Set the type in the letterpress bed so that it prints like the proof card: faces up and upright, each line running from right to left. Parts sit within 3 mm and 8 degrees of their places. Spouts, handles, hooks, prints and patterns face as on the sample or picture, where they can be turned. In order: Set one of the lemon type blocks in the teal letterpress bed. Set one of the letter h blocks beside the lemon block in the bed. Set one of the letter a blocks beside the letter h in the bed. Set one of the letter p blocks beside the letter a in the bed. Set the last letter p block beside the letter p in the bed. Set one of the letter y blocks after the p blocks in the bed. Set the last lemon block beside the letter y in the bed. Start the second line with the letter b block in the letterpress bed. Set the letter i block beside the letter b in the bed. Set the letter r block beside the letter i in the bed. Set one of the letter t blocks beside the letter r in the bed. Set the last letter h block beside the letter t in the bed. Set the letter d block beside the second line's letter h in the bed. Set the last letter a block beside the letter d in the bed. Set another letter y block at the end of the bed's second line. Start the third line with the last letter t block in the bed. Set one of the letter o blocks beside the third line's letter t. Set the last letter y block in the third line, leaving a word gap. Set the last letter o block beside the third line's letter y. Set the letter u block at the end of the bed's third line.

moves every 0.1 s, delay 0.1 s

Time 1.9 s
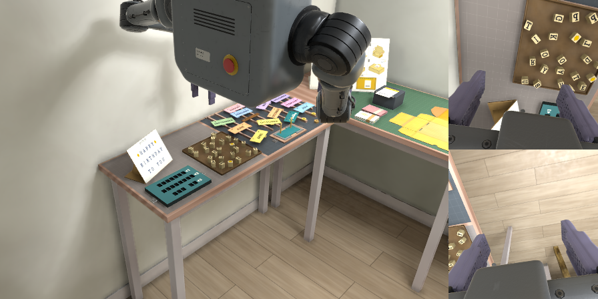C531 R600663610500600500571500429094e577625525 L476683659500600500571500429094e421587620

hold
B500500502
B499499507
B498498513
B498497520
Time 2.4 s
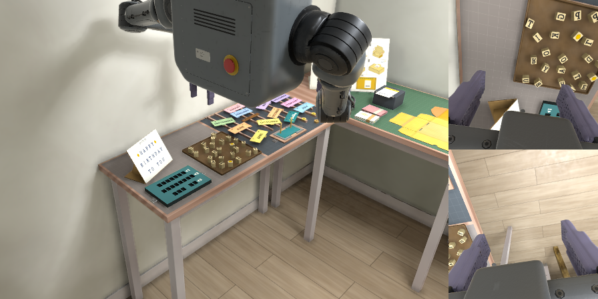C531 R598663611500600500572500431094e577625526 L473683658500600500572500431094e419587618

B497497527
B496496534
B495495540
B495494545
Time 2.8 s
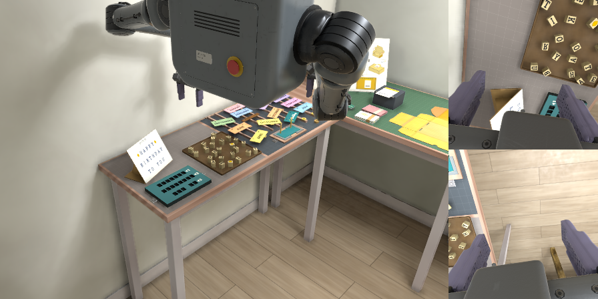C531 R587663617500600500579500438094e575625530 L458683651500600500579500438094e408587606

B494494551
B494493556
B493492561
B492492565
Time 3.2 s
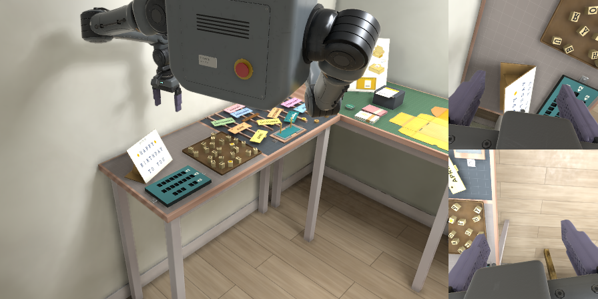C531 R564663626500600500589500455094e570625537 L432683634500600500589500455094e393586583

B492491569
B492491573
B492490576
B491490578
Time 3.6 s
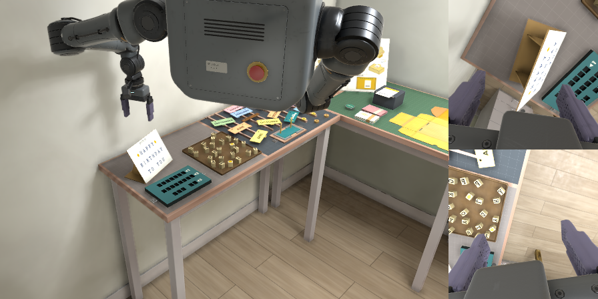C531 R536663629500600500597500476094e562625544 L405683607500600500597500476094e380586550

B491489580
B491489582
B491489583
B491490583
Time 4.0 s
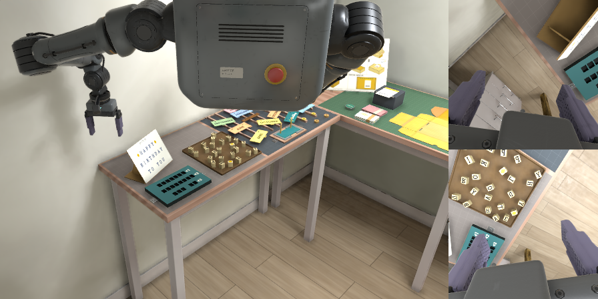C531 R505663626500600500600500501094e552625550 L384683572500600500600500501094e374586510

B491490583
B491489582
B491489581
B491490579
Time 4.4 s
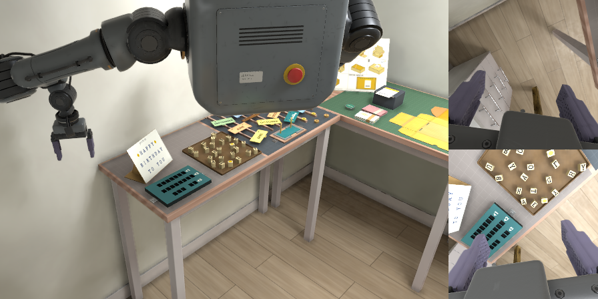C531 R480663617500600500597500523094e541625554 L373683537500600500597500523094e378586470

B491490577
B492491573
B492491570
B492491566
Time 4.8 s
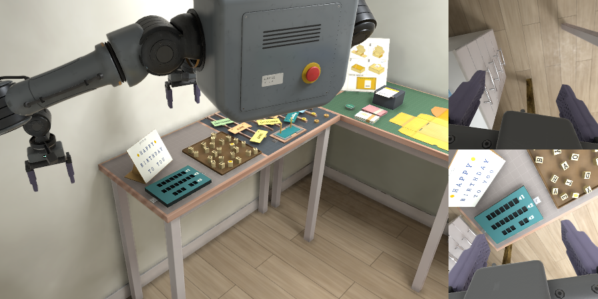C531 R456663602500600500589500545094e530625554 L371683500500600500589500545094e390586435

B493492562
B494493558
B494494553
B495494546
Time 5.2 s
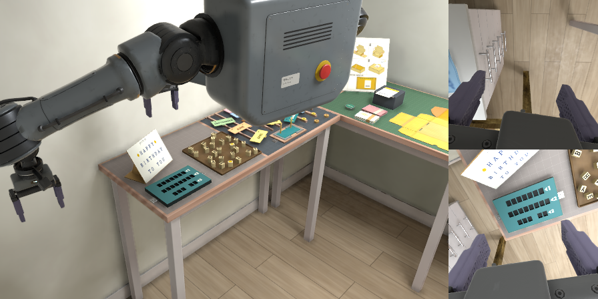C531 R440663586500600500580500560094e521625552 L374683470500600500580500560094e405586410

B495495541
B496496535
B497496528
B497497522
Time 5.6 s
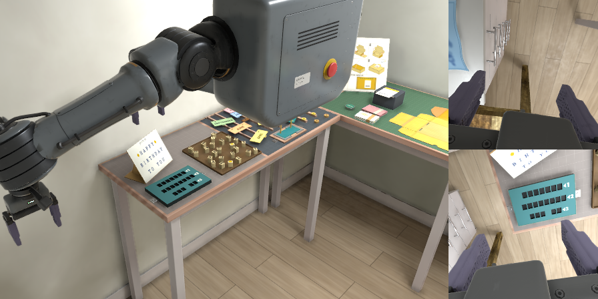C531 R432663575500600500573500569094e516625551 L379683453500600500573500569094e417586397

B498498516
B499499509
B502500503
B512500500
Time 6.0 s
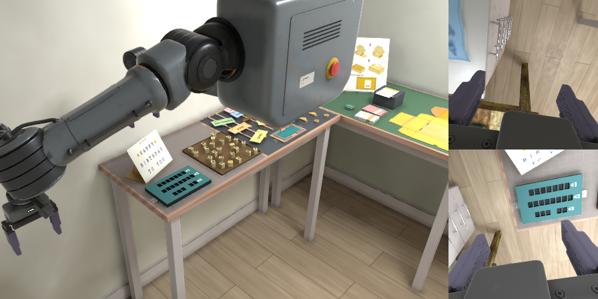C531 R430663572500600500571500571094e515625550 L381684448500600500571500571094e420586394

B527500500
B541500500
B551500500
B555500501
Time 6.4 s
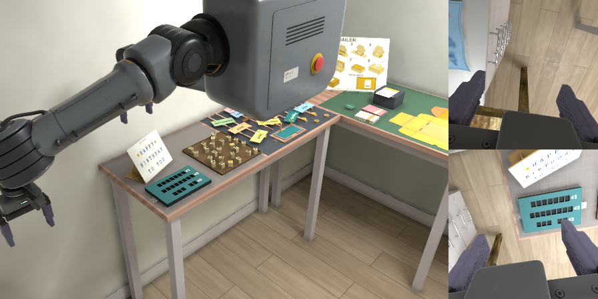C531 R418663584500600500571500571094e503625562 L370684460500600500571500571094e409586405

B554500501
B548500501
B538500500
B523500500
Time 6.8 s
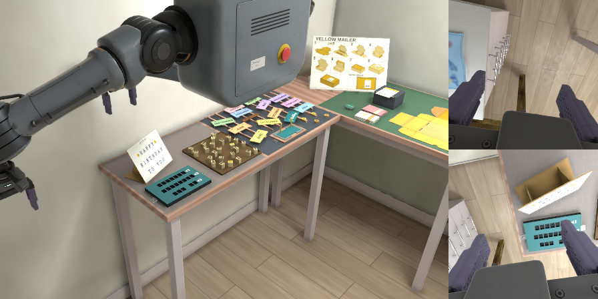C531 R401662600500600500570500571094e488625577 L353683476500600500570500571094e394587420

B508500500
hold
hold
hold
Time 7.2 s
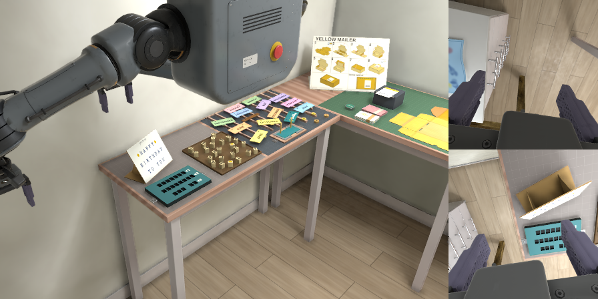C531 R401663600500600500570500571094e486625578 L353684476500600500570500571094e392587421

hold
hold
R500503500 L500503500
R500510500e500509500 L500510500e500510500
R500518500e500518500 L500518500e500518500
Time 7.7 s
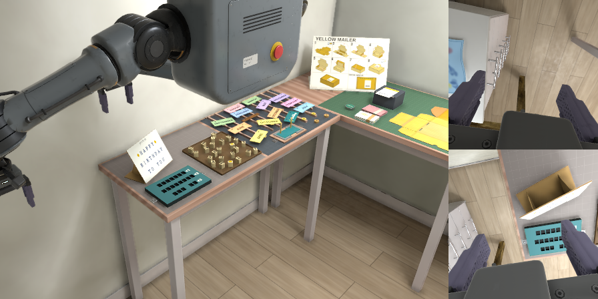C531 R401666600500600500570500571094e486626578 L353687476500600500570500571094e392588421

R501521500e500522500 L501521500e500521500
R500518500e500520500 L500518500e500519500
R500512500e500515501 L499512500e500513499
hold
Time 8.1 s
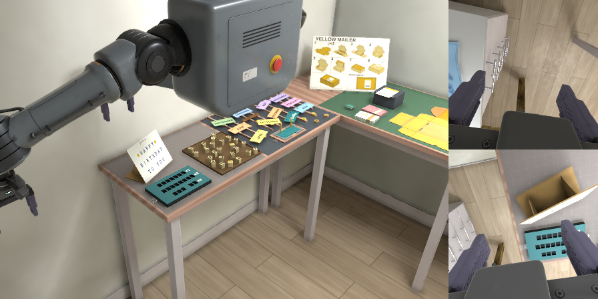C531 R401673600500600500570500571094e486635578 L353694476500600500570500571094e392597421

R499500500
L500500500
hold
hold
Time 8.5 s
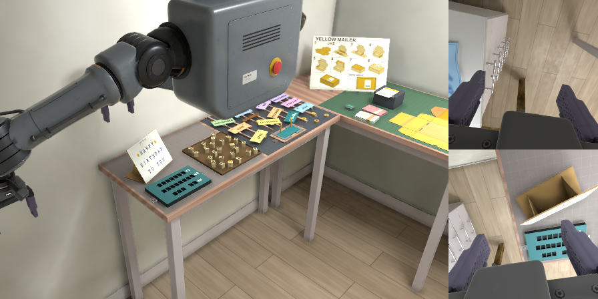C531 R401673600500600500570500571094e486635578 L353693476500600500570500571094e392597421

R505502501
R513504502
R527509504
R539513506e536526497
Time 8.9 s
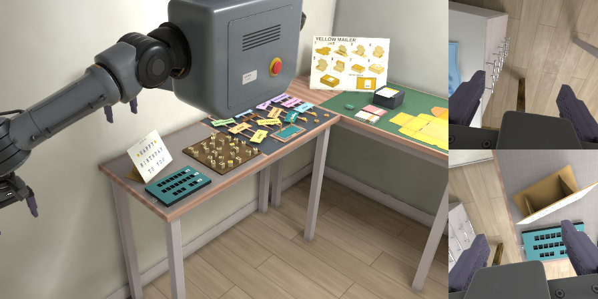C531 R409675601500600500570500571094e492639579 L353693476500600500570500571094e392597421

R550517508e544530492
R555518508e548528489
R557518509e548524486
R557518509e545519481
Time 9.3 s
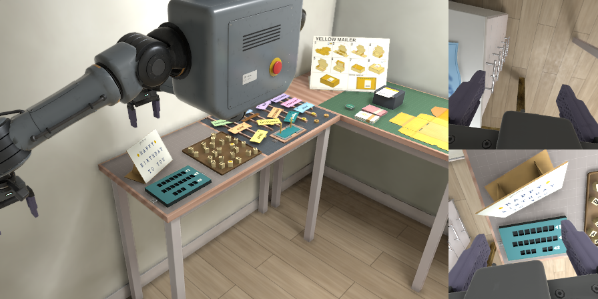C531 R431682605499600500570500571094e513651574 L353693476500600500570500571094e392597421

R556519509e542515476
R556519509e539512473
R556519509e534508469
R556518509e529504467
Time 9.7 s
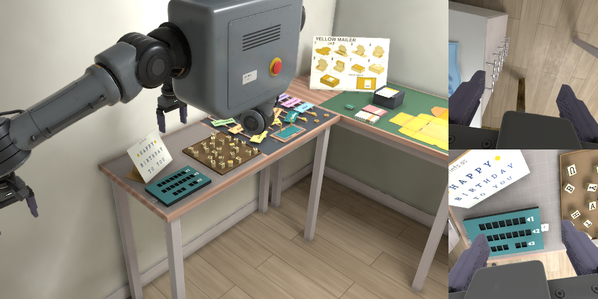C531 R456690609500600500570500571094e530657562 L353694476500600500570500571094e392597421

R556518509e524501466
R557519509e521499468
R557519508
R555518508
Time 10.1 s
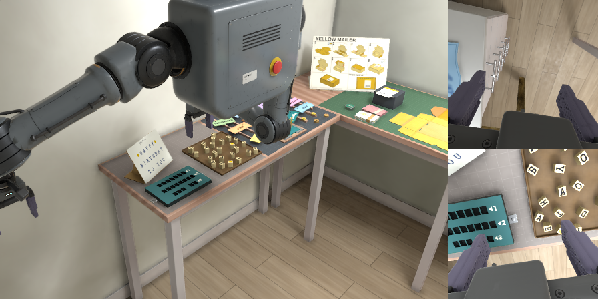C531 R481698613500600500570500571094e540656548 L353693476500600500570500571094e392597421

R551516508
R544514507
R530510505
R517505503
